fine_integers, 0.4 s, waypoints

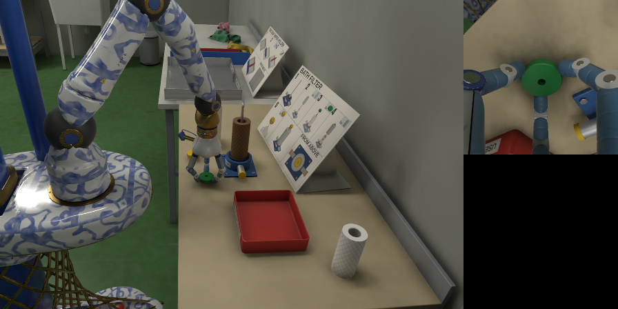R 395 130 22, 0 0 -100, 93 36 0, 43, tips 0 -28 146, 26 15 146, -26 15 146. Base. Camera 271 -787 691, 18 82 -54, 98 -18 6
39545,12974,2221,17684,25922,3,4305,0,-2818,14644,2616,1515,14627,-2611,1511,14643,0,0,0

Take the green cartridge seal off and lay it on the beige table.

39546,12973,2240,17683,25921,5,6100,0,-3949,14657,3494,2022,14645,-3490,2022,14663,5,4,0
